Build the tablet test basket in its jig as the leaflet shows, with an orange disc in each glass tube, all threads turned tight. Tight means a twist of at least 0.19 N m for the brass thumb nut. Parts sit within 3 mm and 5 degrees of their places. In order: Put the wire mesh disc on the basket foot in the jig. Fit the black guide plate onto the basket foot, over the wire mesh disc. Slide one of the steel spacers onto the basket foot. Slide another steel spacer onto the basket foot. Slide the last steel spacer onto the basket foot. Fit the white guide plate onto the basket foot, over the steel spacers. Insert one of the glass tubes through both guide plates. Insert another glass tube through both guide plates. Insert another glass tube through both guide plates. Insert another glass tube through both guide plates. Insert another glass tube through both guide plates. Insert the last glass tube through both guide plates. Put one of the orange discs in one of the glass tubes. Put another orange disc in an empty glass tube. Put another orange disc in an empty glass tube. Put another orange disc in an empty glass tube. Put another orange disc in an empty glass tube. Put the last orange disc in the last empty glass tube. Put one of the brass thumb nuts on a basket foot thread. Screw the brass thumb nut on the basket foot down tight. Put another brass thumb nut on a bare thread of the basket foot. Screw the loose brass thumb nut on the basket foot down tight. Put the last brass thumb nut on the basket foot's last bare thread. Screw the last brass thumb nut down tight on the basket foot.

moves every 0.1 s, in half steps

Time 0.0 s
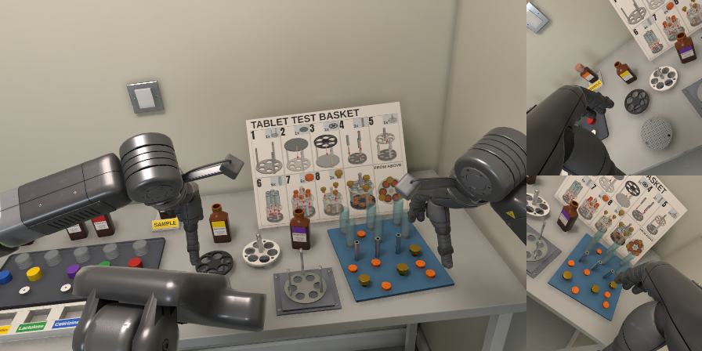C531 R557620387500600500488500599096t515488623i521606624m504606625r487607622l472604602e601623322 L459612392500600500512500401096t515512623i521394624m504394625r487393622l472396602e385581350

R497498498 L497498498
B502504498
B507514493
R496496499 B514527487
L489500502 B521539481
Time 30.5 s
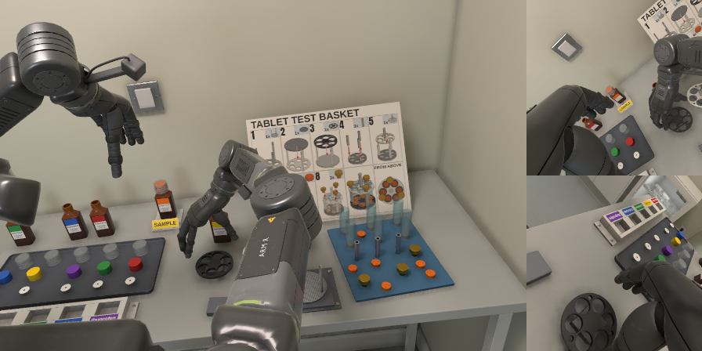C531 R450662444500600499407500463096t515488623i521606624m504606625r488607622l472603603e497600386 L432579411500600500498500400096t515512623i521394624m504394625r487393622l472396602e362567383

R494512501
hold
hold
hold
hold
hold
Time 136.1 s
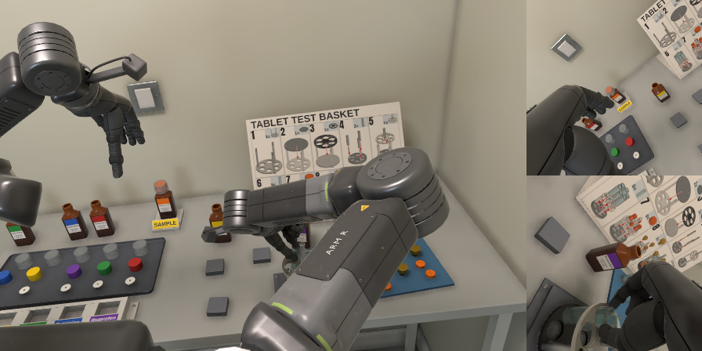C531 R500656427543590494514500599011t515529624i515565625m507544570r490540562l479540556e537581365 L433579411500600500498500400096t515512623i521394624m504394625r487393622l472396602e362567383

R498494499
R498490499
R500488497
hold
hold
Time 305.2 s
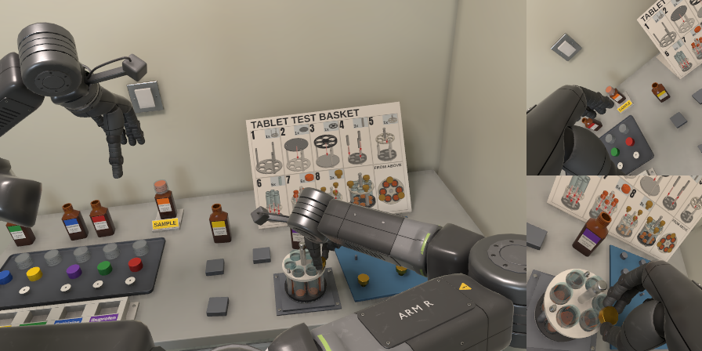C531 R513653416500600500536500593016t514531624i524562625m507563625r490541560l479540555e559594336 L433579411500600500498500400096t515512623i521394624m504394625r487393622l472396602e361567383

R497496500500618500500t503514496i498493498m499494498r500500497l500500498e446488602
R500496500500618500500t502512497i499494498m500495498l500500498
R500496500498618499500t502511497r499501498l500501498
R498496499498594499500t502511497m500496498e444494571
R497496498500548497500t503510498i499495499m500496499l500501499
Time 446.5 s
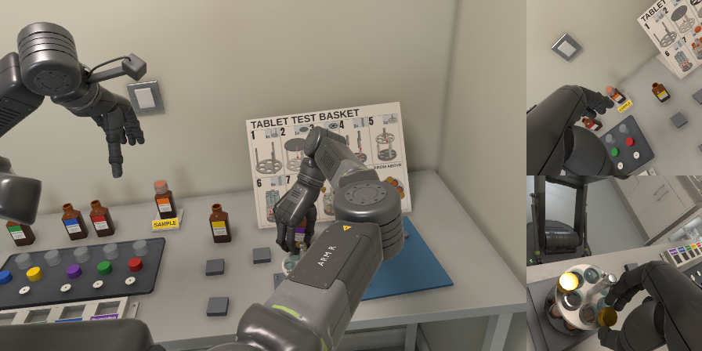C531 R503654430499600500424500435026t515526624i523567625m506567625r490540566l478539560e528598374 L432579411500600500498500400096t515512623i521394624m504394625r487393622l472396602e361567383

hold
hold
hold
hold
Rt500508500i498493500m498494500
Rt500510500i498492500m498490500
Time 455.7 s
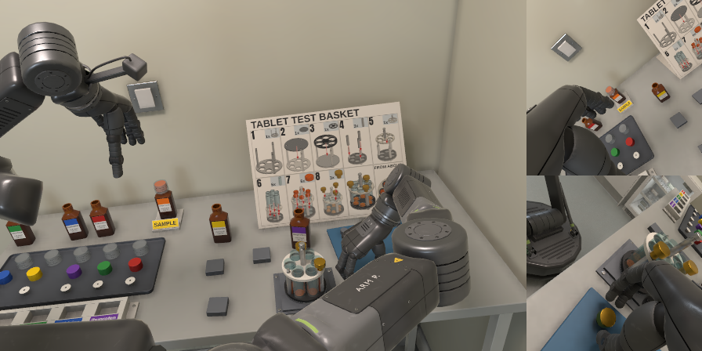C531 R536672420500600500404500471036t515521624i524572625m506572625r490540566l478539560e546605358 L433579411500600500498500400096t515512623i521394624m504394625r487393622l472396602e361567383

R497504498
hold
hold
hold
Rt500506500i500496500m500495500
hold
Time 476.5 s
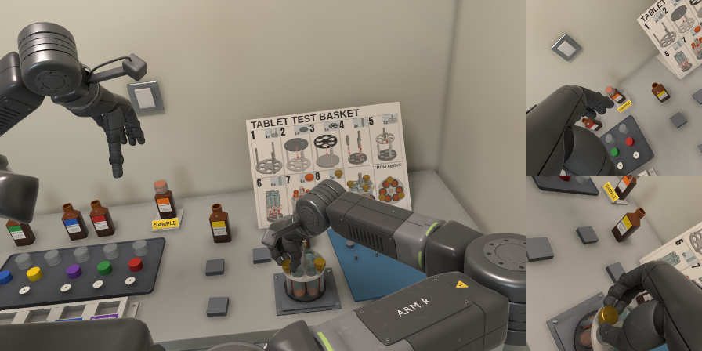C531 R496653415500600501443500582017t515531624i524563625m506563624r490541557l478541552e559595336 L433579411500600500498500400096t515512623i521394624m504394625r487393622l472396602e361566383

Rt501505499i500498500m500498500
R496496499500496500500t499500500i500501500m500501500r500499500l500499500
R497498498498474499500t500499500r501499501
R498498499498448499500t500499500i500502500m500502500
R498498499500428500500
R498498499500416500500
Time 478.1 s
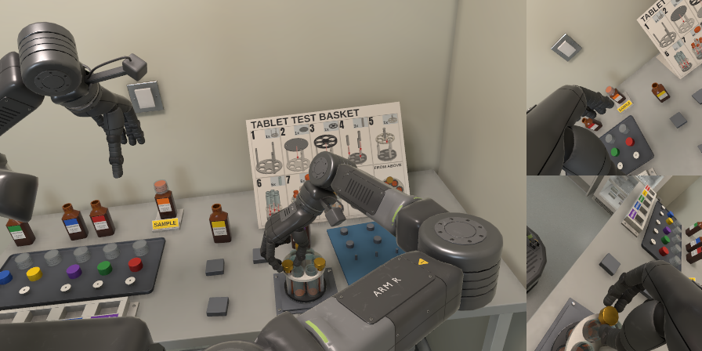C531 R496653415500600500400500492022t515528624i524565625m506566625r490540561l479539555e551599351 L433579411500600500498500400096t515512623i521394624m504394625r487393622l472396602e361566383

R498498499500542500500t502523492i498489497m500490496r500501501l500500501
R498496496501574498500t503530488i498486495m500487494r500500497l500500497
R498496496501590498500t504526490m500490496r500500497
R497496498502592501500t504521493i498488497m500491497r500500497l501501498e528486444
R497496498502588501500t504516495i498491498m500493498r500500497l501501498
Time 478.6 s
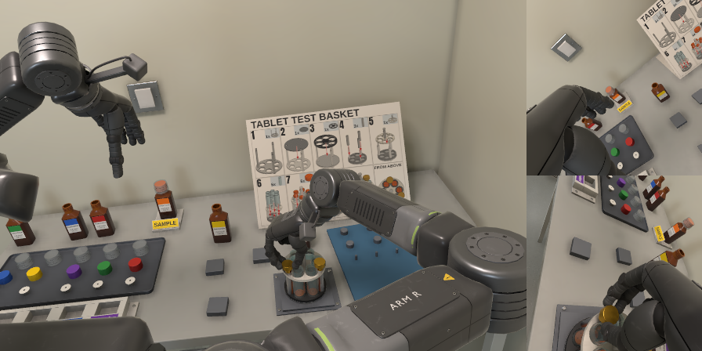C531 R496654415501600500409501542016t514532623i525563625m506563624r490540562l479539555e557597340 L433579411500600500498500400096t515512623i521394624m504394625r487393622l472396602e361566383

R497496498502582501500t503514496i498493498m500495498l501501498
R496496499500564500500t503512496i498493498r500501497l500500498
R497496500500538500500t503511497i499494498m500496498l500500498
Rt503510497i499495498m500497499
Rt503506499i499497499m500499500r499501498l500501499
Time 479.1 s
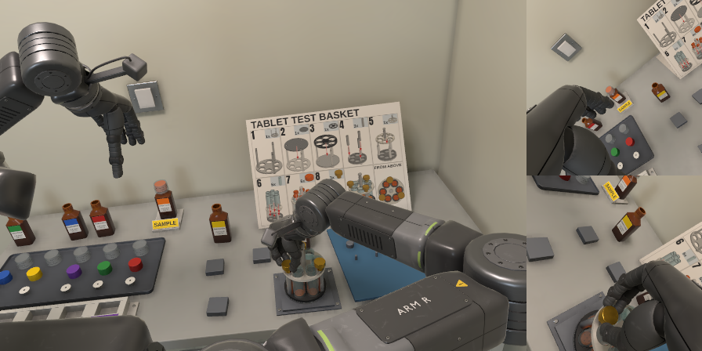C531 R496654415500600500443500582017t514531624i524563625m506563624r490541558l479540552e559595336 L433579411500600500498500400096t515512623i521394624m504394625r487393622l472396602e361566383

hold
Rt502506499r500501499
R497496498500498500500t500503500i500499500m500499500r500500501
R497498498500492500500t499500500i501500500m500500499l500499500
R497498498500470500500t500499500i500501500m500501500r500499501
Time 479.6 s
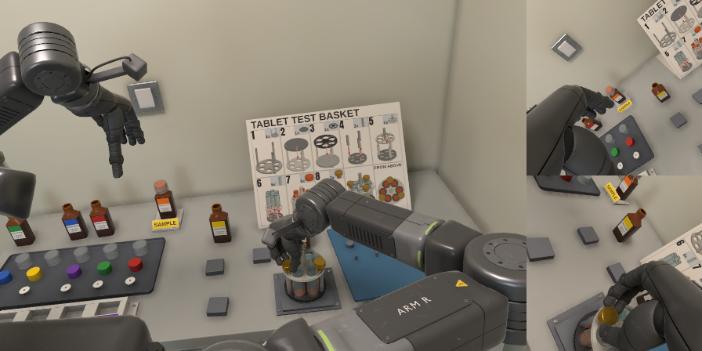C531 R496653415500600500441500581019t514529625i524564625m506563625r490541557l478541552e559596336 L433579411500600500498500400096t515512623i521394624m504394625r487393622l472396602e361566383

R498498499500444500500t500499499i500502500m500502500
R498498499500424500500
R498498499500412500500i500501500
R497498498500404500500
R497496498500402500500
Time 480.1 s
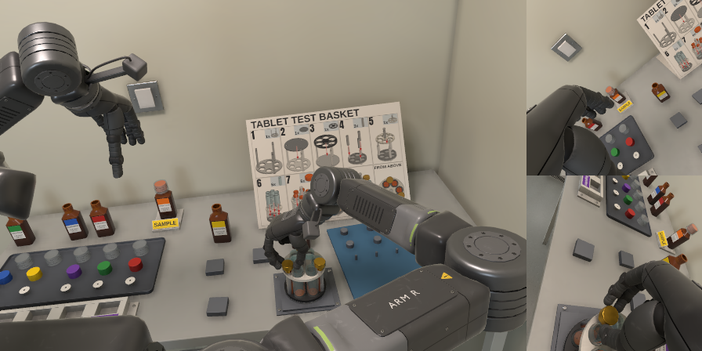C531 R496654415500600500404500528022t515528624i524566625m506565625r490541558l478540552e555598344 L433579411500600500498500400096t515512623i521394624m504394625r487393622l472396602e361566383

R497496498502418501500t500499500r500500503l501500502
R497496498502456501500
Rr500500502
Rr500500501l500500502
hold
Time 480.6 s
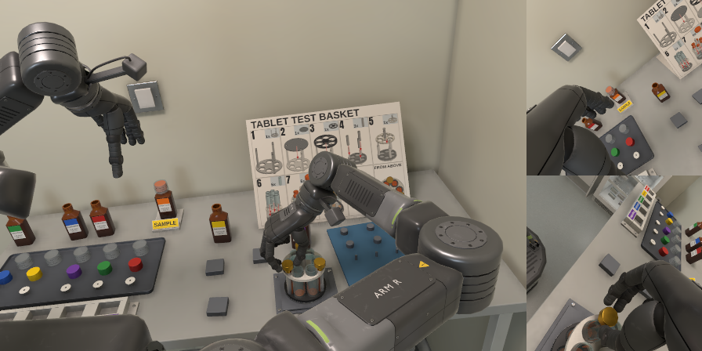C531 R496653415499600500400499492023t514527624i524566625m506565625r490541560l479540554e551600351 L433579411500600500498500400096t515512623i521394624m504394625r487393622l472396602e361566383

Ri500498500m500499500r500500506l500499506
Rt501502500i499499500
R498498499500506500500t502514497i499493498m500494498r500500503l501500502
R498498499500538500500t500503500i500498500m500498500r500500501l500500501
R500498497500572497500t501508498i500495499m500497499
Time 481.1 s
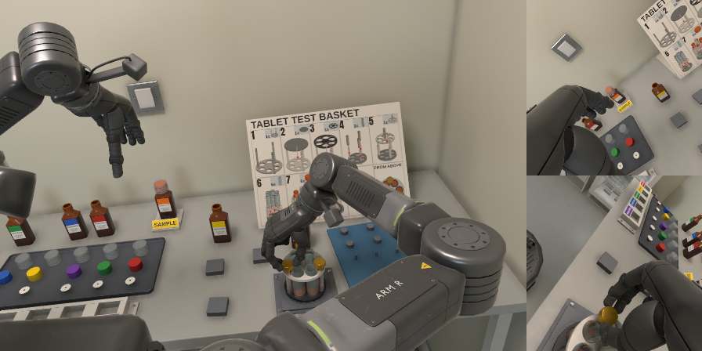C531 R496653415500600500400500502018t515530624i524563625m506563624r490541565l479539559e552600349 L433579411500600500498500400096t515512623i521394624m504394625r487393622l472396602e361566383

R498498496501590498500t502520494i498490497m499492497r500500497l500500498e535482441
R498498496502592501500t504526490i497486495m499488495
R497498498502588501500t504523492i498488496m499489496l501501497
R498498499500582500500t505521493i498487496r500500497l501501498
R498498499500568500500t504519494i498488497m500490497l501501498
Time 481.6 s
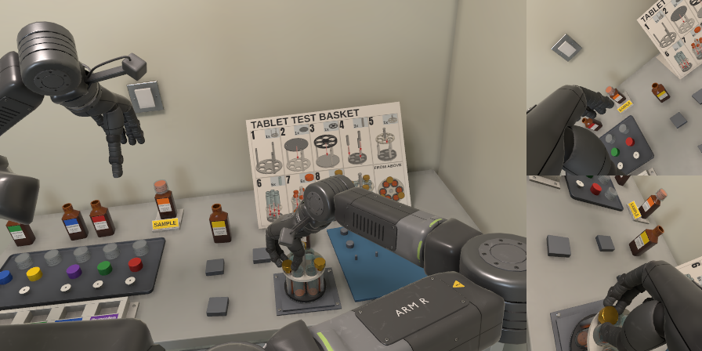C531 R496653415501600500430500571016t514531624i524563625m505562624r490541562l479540556e559596337 L433579411500600500498500400096t515512623i521394624m504394625r487393622l472396602e361566383

R497498498499540502500t504516495i498490497m500492497r500500497l500500498
Rt503513496i499492498m500494498r500500497l500500498
R498498499500502500500t503510497i499494498m500496498l500500498
Rt503507499i499495499m501497499r500501497l500501498
Rt502506499i499496499m501498499l500501498
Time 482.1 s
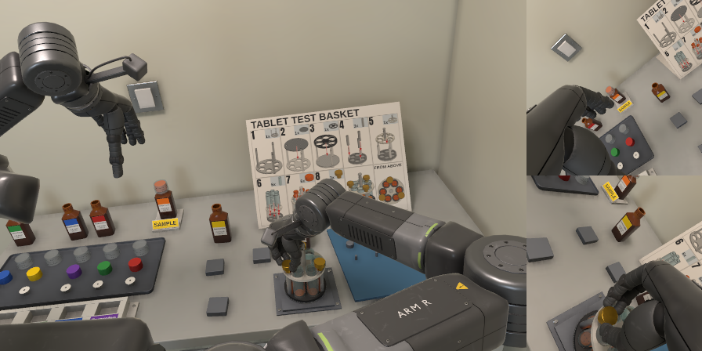C531 R496653415500600500443500582017t515530624i524563625m506562625r490541558l479540553e559596336 L433579411500600500498500400096t515512623i521394624m504394625r487393622l472396602e361567383

Rt502505499m500498499
R497498498500498500500t501503499i500498499m500499499r500500501l500499500
R497498498500494500500t500500499i500500499m499500500r500499501l500499501
R500500497500472500500t500499500i500501500m500501500
R500498497500442500500t500499500i500502500m500502500
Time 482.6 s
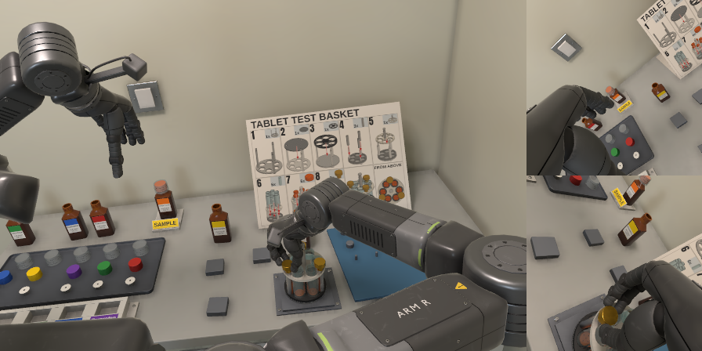C531 R496654415500600500433500574020t515529624i524565626m506563625r491540558l478540553e559596336 L433579411500600500498500400096t515512623i521394624m504394625r487393622l472396602e361567383

R497498498500422500500t500498500m500502500
R496498499500410500500t500499500i500501500
R498498499500404500500
R498496499500402500500i500501500m500501500r500500502l501500502
R497496498502418501500r500500504l500500502
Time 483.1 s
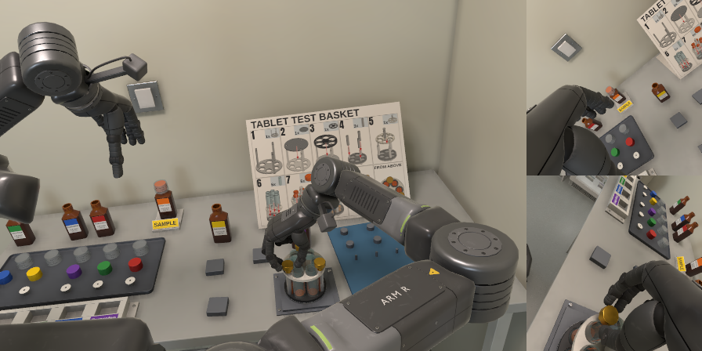C531 R496653415500600500400500503023t514527624i524566625m506565625r491540559l479540553e554600347 L433579411500600500498500400096t515512623i521394624m504394625r487393622l472396602e361567383

R497496498502456501500r500499503
Rm500501500r500500502l500500502
Rr500500502
hold
Rt501501500i500498500m501498500r499500504l501499504
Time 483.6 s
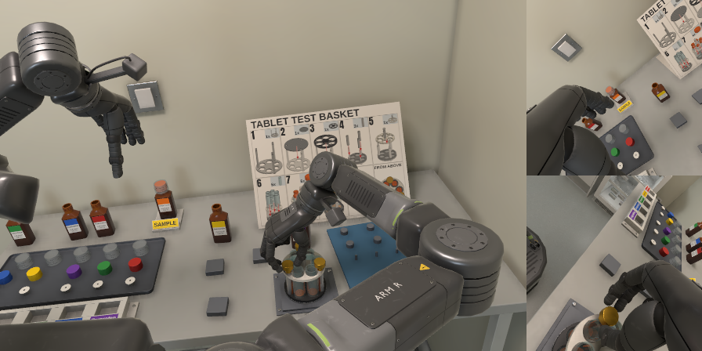C531 R496653415499600500400499492024t514527624i524566625m506566625r491540563l478540556e551601351 L433579411500600500498500400096t515512623i521394624m504394625r487393622l472396602e361566383

R497498500501502498500t501503500m500499500
R497498500501508498500t502515496i499492498m500493498r500500501l500500501
R497498498500538500500t500503500i500498500m500498500r500500501l500500501
R498498496500572500500t501508498i499495499m500496499r500500499l500500499
R498496496500592500500t502518494i498490497m500493497r500501498l500500498
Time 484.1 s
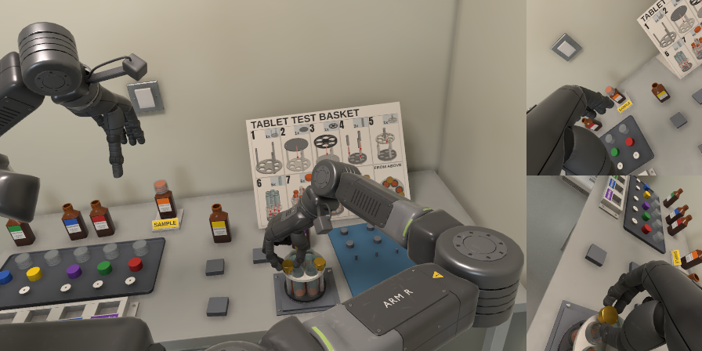C531 R496653415500600500403500525018t514530624i524564625m506563625r490540565l479539559e555600346 L433579411500600500498500400096t515512623i521394624m504394625r487393622l472396602e361566383

R498496496500596500500t504525490i498487495m499489495r500500497l501500497
R497496498500592500500t504521492i498488496m499491496r500500497
R497496498500586500500t504520493m500491496r500500497l501501498e514482471
R496496499502566501500t504518494m500491497r500500497l500500498
R496496499502534501500t504517495i498489497m500492498r500500497l500500498
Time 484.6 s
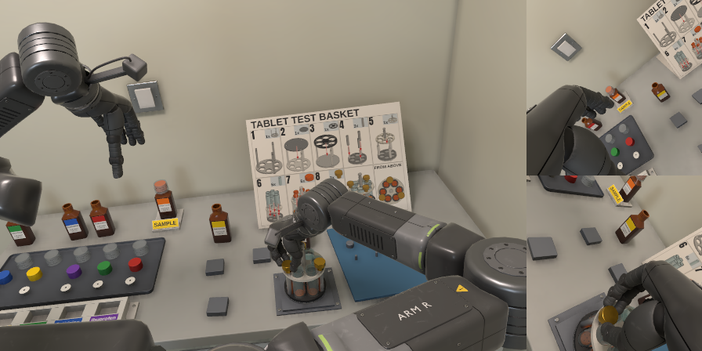C531 R496654415500600500440500580016t514532623i524563625m506562624r490540561l479540555e559597336 L433579411500600500498500400096t515512623i521394624m504394625r487393622l472396602e361567383

Rt504516495i498490497m500493498r500500497l500500498
Rt504514496i499491498m500494498l500501498
Rt504508498i499495499m500498499r500501498l500501498
Rt503505499i499497499m500499499
R498496499501498498500t501502500i499499500m500499500r500500501l500499500
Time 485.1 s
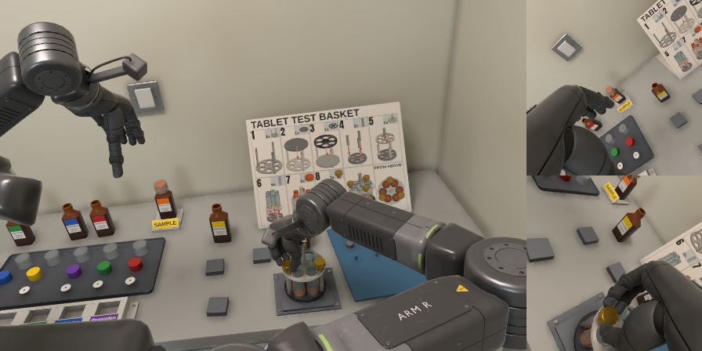C531 R496653415500600500443500582018t514530624i524563626m506562625r490541558l478541552e559597336 L433579411500600500498500400096t515512623i521394624m504394625r487393622l472396602e361567383

R498498499501492498500t499500500i500500499m501500500l500499501
R497498498500466500500t499500500i500501500m500501500
R498498499500438500500t500499500i500502500m500502500
R498498499500418500500i500502500
R498498499500408500500t500499499m500501500
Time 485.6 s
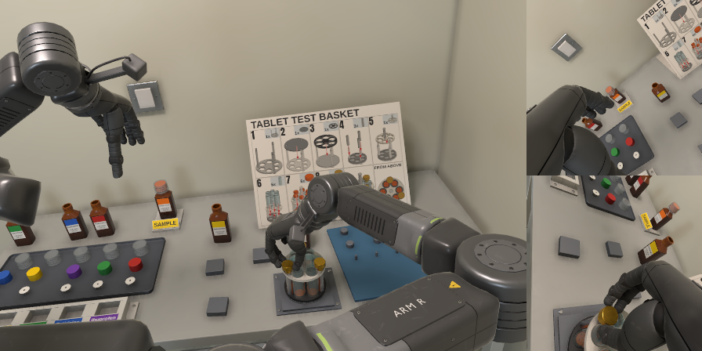C531 R496653415500600500412500548022t514528624i524566625m506564625r490540559l478540553e558598339 L433579411500600500498500400096t515512623i521394624m504394625r487393622l472396602e361567383

R497498498500404500500m500501500l500500501
R497498498500404500500
R497496498500428500500m500501500r500500502l501500502e468504551
R498496499502464501500t501500501m500501500r500500504
hold
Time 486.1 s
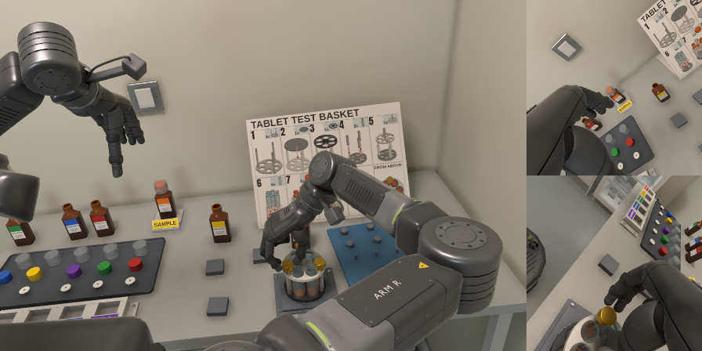C531 R496653415499600500400499492024t514527624i524566625m506566625r490540562l479540555e551600351 L432579411500600500498500400096t515512623i521394624m504394625r487393622l472396602e361566383

Rr500500503l500500502
hold
Rt500503500i500497500m500497500r500500503l500499504
Rt501505499i500498499m500498499
R497498498500512497500t502516496i499492498m500493498r499500500l500500501
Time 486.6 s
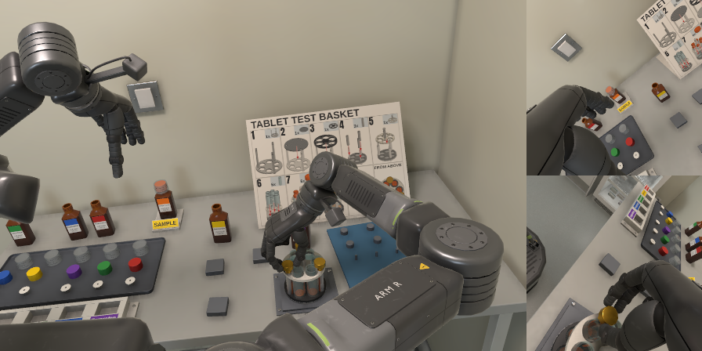C531 R496653415500600500400500493020t515529624i524564625m506564625r490540566l479539559e551601351 L433579411500600500498500400096t515512623i521394624m504394625r487393622l472396602e361567383

R497498498500544497500t500503500i500498500m500499500r500500501l500500501
R498496496500576500500t501511497i499494499m500496499r500500499l500501499
R498496496502592501500t502520493i498490497m500492497r500500497l501501497
R498498499502594501500t503520493l501501497e528484444
R496498499502590501500t503516495i499492497m500492497r500500497
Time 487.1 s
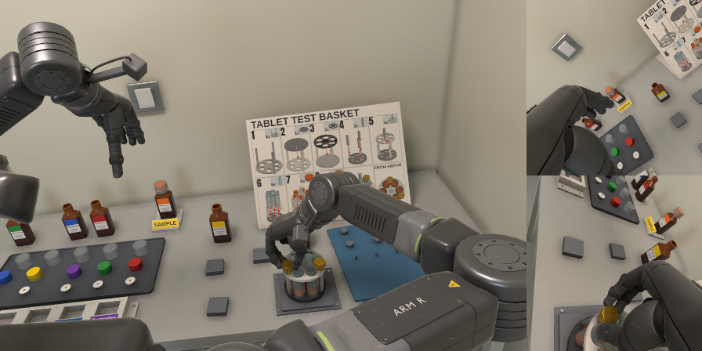C531 R496653415500600500418500558017t514532624i523563625m506563625r490540563l479540556e558599339 L433579411500600500498500400096t515512623i521394624m504394625r487393622l472396602e361566383

R496498499500582500500t503514496m500493498r500500497l500500498
R496496499500562500500t503513496i499493498m500494498l500500498
Rt503512497i499494499m500495498r500500497l500500498
R498496499500508500500t503511497i499495499r500501497l500501498
Rm499496498l500501498
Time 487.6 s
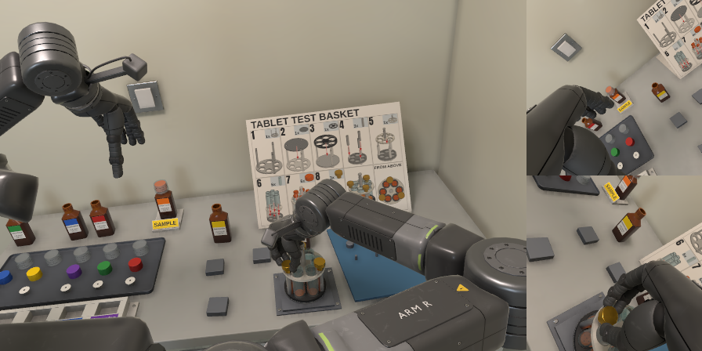C531 R496653415500600500443500582017t514531624i524563625m506563625r490541558l478540553e559597336 L433579411500600500498500400096t515512623i521394624m504394625r487393622l472396602e361566383

Rt503509498i499496499r500501498l500501498
Rt503508498i499497499m500498499r500501498l500501498
Rt502506498i499498499r500501499
R497498498500498500500t500502500i500499500m500499500r500500501l500500501
R497498498500490500500t499500500i501500500m500501500
